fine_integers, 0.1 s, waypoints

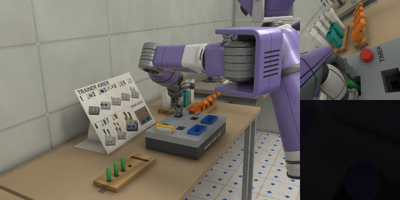R 528 -309 242, 0 0 -100, -26 97 0, 62, tips 15 8 125, 24 85 126, 6 85 126, -10 40 66. L 590 -68 101, 2 0 -100, -67 74 -2, 20, tips 14 -29 124, 24 -65 125, 6 -65 126, -10 -41 64. Base. Camera -437 885 563, 77 -58 -27, -62 -79 -4
52812,-30920,24192,-4115,31134,2,6240,1509,777,12468,2434,8522,12589,627,8512,12582,-981,4020,6577,58980,-6781,10120,-11208,29114,-134,2046,1441,-2937,12398,2386,-6484,12515,628,-6481,12555,-992,-4055,6360,0,0,0

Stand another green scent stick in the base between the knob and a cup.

52835,-30939,24104,-4014,31153,-38,6278,1514,785,12470,2433,8539,12589,624,8528,12585,-980,4038,6508,58879,-6775,11271,-11207,29115,-134,2054,1448,-2907,12402,2431,-6509,12520,589,-6547,12556,-991,-4058,6532,20,48,-8
